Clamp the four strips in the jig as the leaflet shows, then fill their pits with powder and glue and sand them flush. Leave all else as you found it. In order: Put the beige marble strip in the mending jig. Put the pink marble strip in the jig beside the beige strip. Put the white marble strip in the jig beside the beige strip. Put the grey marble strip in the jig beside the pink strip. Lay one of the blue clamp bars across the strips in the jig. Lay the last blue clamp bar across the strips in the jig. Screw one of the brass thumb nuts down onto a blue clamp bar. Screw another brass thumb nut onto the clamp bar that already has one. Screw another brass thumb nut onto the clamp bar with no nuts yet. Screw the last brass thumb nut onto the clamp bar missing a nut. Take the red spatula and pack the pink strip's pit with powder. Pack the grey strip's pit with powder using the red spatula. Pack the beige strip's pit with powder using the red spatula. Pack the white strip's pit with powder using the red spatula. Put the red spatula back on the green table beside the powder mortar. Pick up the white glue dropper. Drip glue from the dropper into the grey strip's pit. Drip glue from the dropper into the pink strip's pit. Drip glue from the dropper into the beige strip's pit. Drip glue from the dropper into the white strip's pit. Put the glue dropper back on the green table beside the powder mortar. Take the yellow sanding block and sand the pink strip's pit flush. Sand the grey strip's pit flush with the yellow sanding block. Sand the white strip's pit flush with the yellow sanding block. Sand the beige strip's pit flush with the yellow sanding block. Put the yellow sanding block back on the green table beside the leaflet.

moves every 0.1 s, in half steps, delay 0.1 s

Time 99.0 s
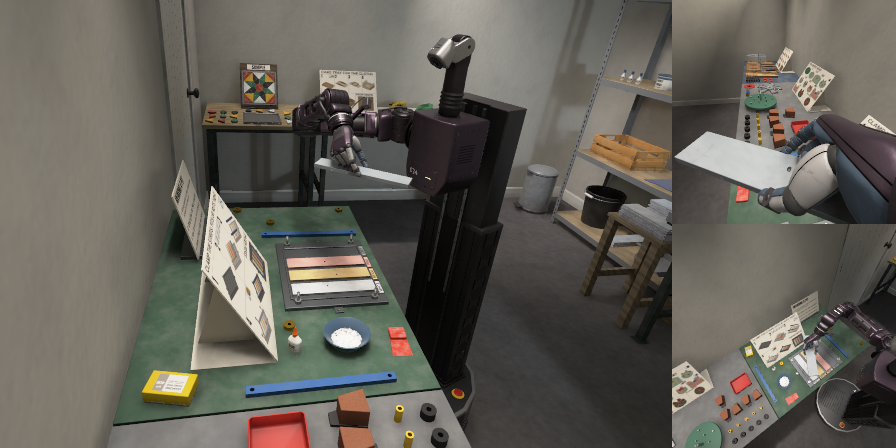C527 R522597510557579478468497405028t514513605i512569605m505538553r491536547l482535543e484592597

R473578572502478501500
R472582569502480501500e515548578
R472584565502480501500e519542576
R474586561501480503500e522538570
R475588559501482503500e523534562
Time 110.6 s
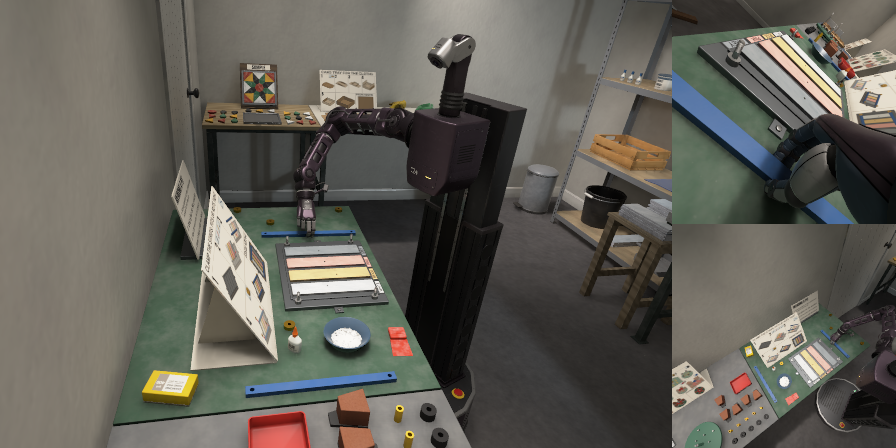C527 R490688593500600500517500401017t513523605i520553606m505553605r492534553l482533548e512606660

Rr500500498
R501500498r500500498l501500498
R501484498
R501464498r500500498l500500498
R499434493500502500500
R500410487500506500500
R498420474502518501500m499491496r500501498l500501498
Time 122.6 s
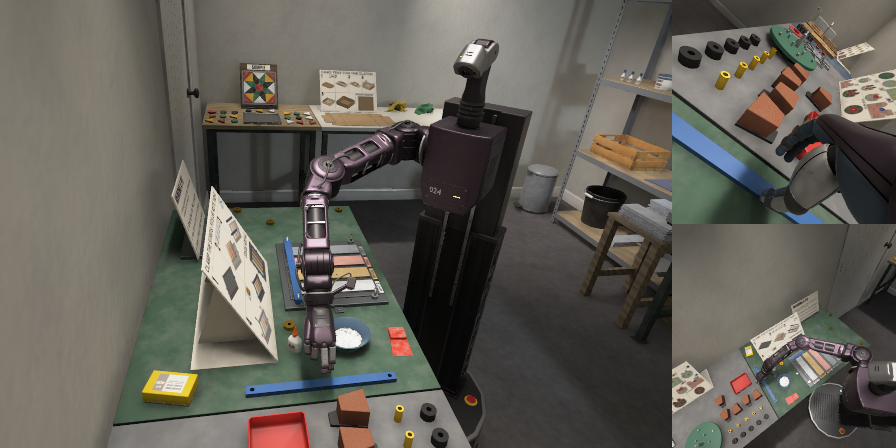C527 R507673425501600500517500401038t512514605i519564606m506565606r492534555l482532550e501603509

hold
hold
hold
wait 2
R503498503
hold
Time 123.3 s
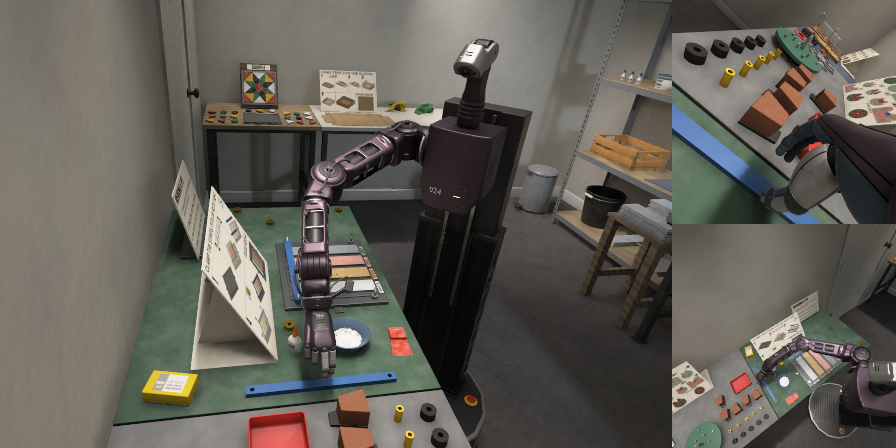C527 R507675425500600500520500402038t512514605i519564606m506565606r492534555l482532550e502606509

hold
hold
R503518500
R503538497
R503554497
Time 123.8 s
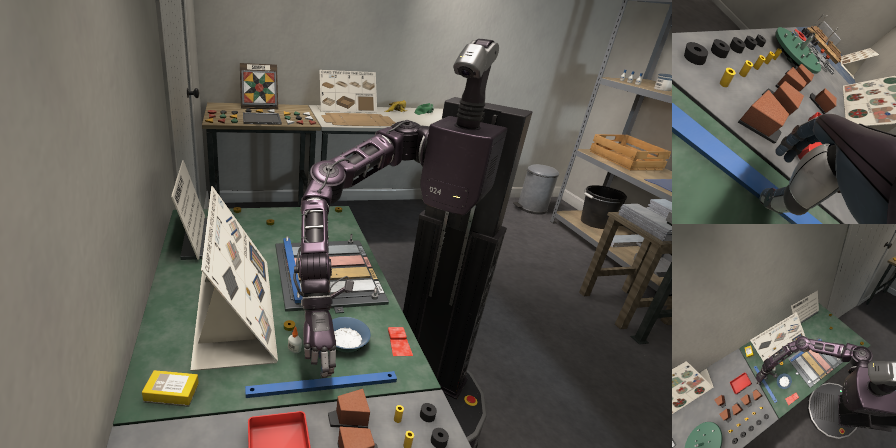C527 R507676425500600500520500402038t512514605i519564606m506565606r492534555l482532550e503607509

R503554497
R503546500501500502500
R504528502
R501512502
R503504500
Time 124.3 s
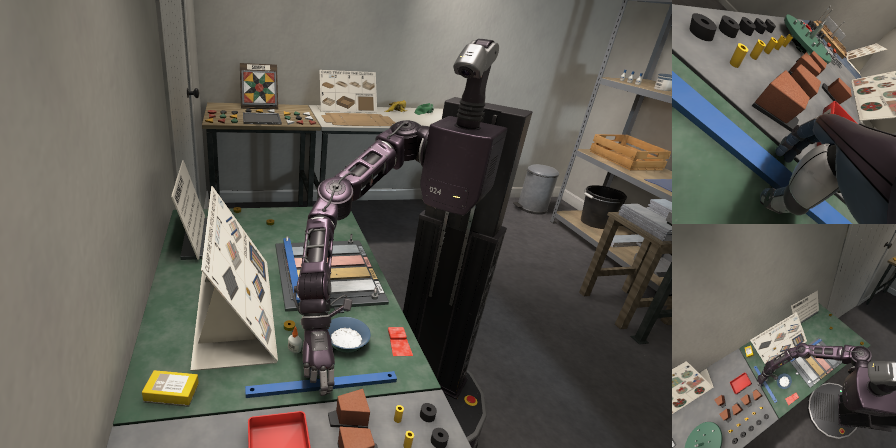C527 R507688425500600500520500402038t512514605i519564606m506565606r492534555l482532550e509617507

R503500500
Rt500506500i500494500m500494500
hold
Rt500506500i500494500m500494500
Rt500505500i500493500m500494500
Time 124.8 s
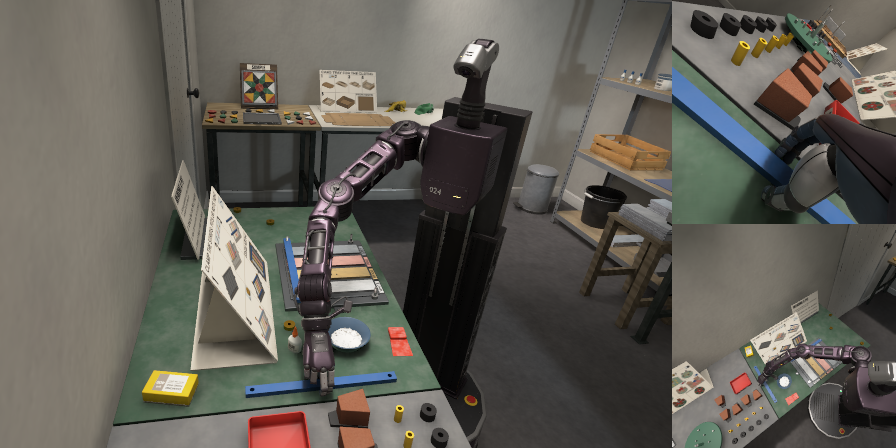C527 R507688425500600500520500402030t512518605i519560606m506561606r492534555l482532550e509617507

Rt500504500i500493500m500494500
Rt500505500i500493500m500494500
Rt500505499i500499499m500494499
Ri500496499m499498499
Rt501511497i499493498m499495498r500500499l501501499
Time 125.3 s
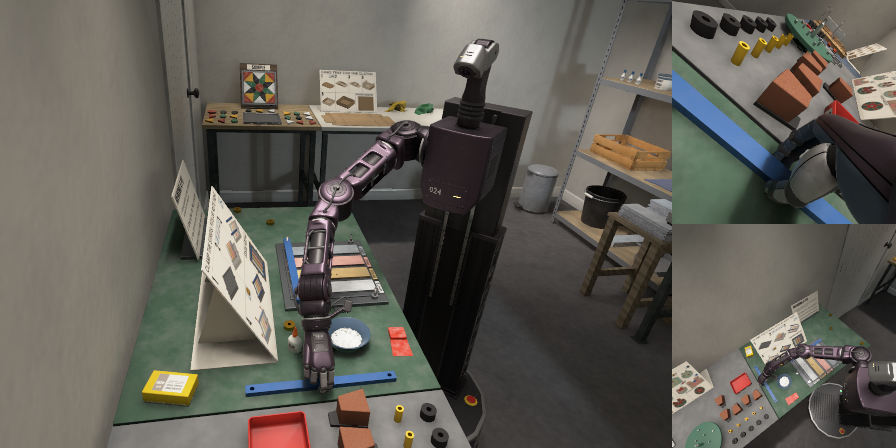C527 R507688425500600500520500402019t512523605i520554606m505554606r492534555l482532550e509617507

Rt502517494i499489496m499492496r500500497l501501498
Rt502518494m500491496
Rt502518494i498488496m500491496l500500498
Ri498489497r500500498l500500498
Rr500500498
Rr500500498l500500498
hold
R503486500t502519494r500500498l500501498
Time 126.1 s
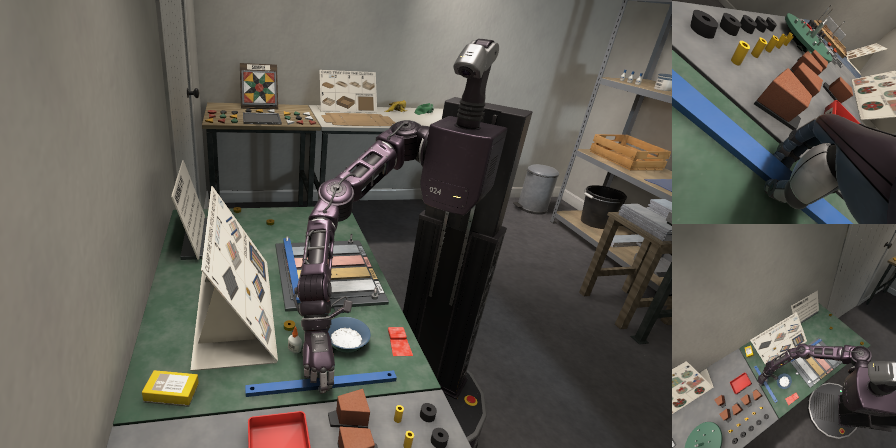C527 R507688425500600500520500402017t513523604i520553606m506553605r492534551l482533546e509617507

R503466500
R503438503e466448510
R503412510500496500500r499501498l500501499e457428517
R510414534500486500500e447432536
R518438566500474500500e441450554
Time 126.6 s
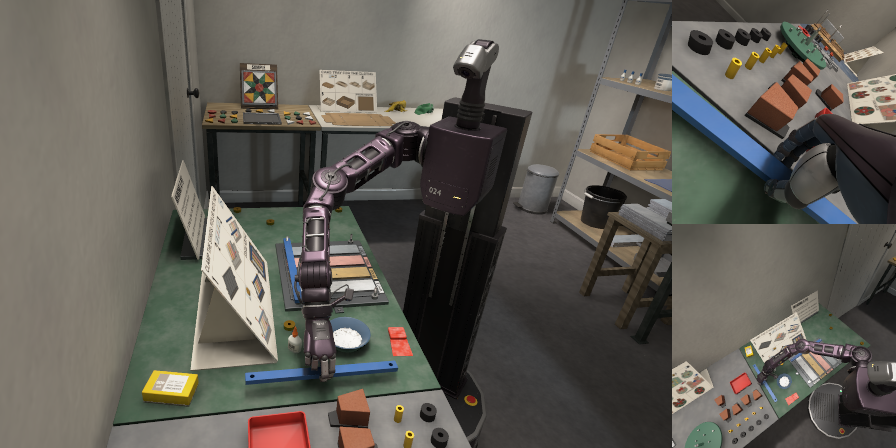C527 R507675426500600500522500402017t512523604i520553606m506553605r492535548l482535544e500604511

R523466590502464499500e441470572
R524480602502460499500e447484575
R527486602500458497500r500501499e454492579
R528486604500458497500
R528488606502458499500
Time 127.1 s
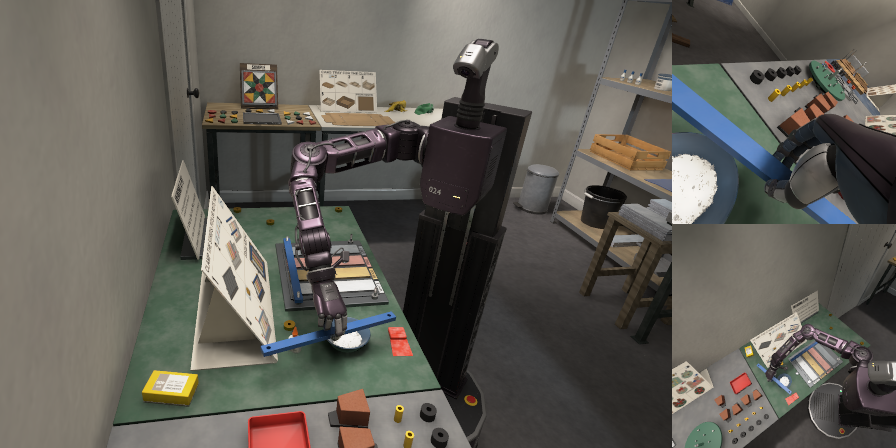C527 R512668449500600500551500414017t512523604i520553606m506553605r491535547l482535543e487599530

R527488605500460500500
R528492606500458500500
R528494609502458499500e481496575
R528494609502458499500e486494571
R528494609502460499500
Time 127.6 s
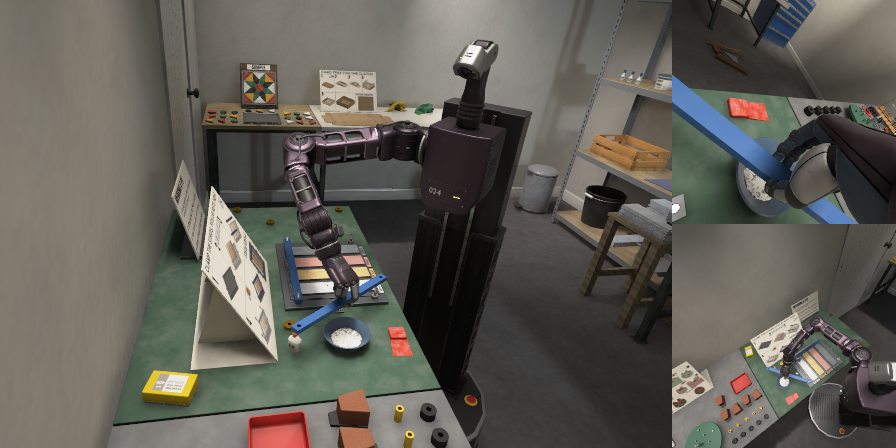C527 R518666476500600500578500437017t512523604i520553606m506553605r491536547l482535543e481598550

R529496611502458499500
R528496609502458499500
R527498608500458500500
R527500605500458500500e502494566
R528500606502458499500e505494563
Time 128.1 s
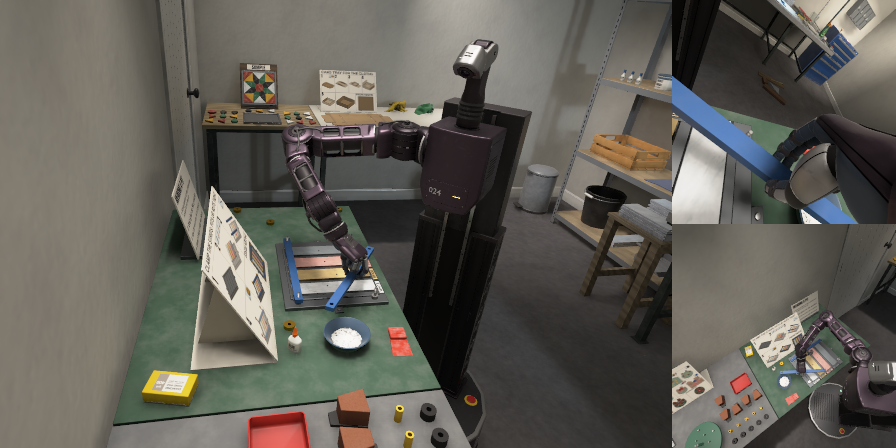C527 R525666504500600499595500468017t512523604i520553606m506553605r491536547l482535543e481599568

R527502605503460500500e509496558
R526504603503460500500
R526504601502458499500
R524508595502460499500
R522516586502464499500
